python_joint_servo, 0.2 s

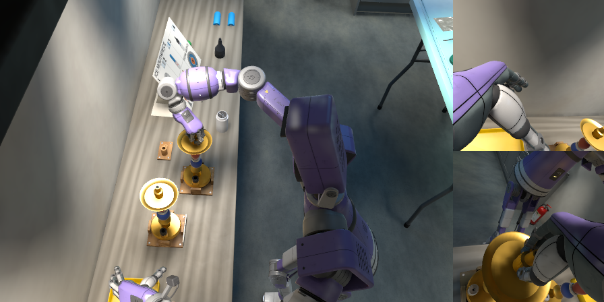R joints 119 51 -114 63 132 -107 -128, 441 -347 305, 0 -1 -100, -76 65 -1, 21, tips 15 28 124, 24 63 125, 6 64 125, -10 40 61. L joints 67 55 -15 101 86 -76 52, 518 231 473, 7 -76 -64, -100 -9 0, 96, tips 15 12 123, 21 -106 124, 4 -106 125, -13 -107 122. Torso joints 510. Base. Camera 293 601 1522, 2 -59 -81, -100 -5 2
right.servo_j([2.078, 0.891, -1.991, 1.094, 2.307, -1.873, -2.234])
right.gripper.move(0.021)
right.move_thumb(0.015, 0.028, 0.124)
right.move_index(0.024, 0.063, 0.125)
right.move_middle(0.006, 0.064, 0.125)
right.move_ring(-0.010, 0.040, 0.061)
left.servo_j([1.173, 0.963, -0.269, 1.762, 1.502, -1.326, 0.909])
left.gripper.move(0.096)
left.move_thumb(0.015, 0.012, 0.123)
left.move_index(0.021, -0.106, 0.124)
left.move_middle(0.004, -0.106, 0.125)
left.move_ring(-0.013, -0.107, 0.122)
torso.move(0.510)
base.move(0.000, 0.000, 0.000)

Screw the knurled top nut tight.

right.servo_j([2.110, 1.015, -2.002, 1.195, 2.387, -1.670, -1.885])
right.gripper.move(0.006)
right.move_thumb(0.017, 0.052, 0.116)
right.move_index(0.022, 0.053, 0.122)
right.move_middle(0.006, 0.051, 0.120)
right.move_ring(-0.010, 0.040, 0.059)
left.servo_j([1.169, 0.963, -0.269, 1.761, 1.501, -1.324, 0.908])
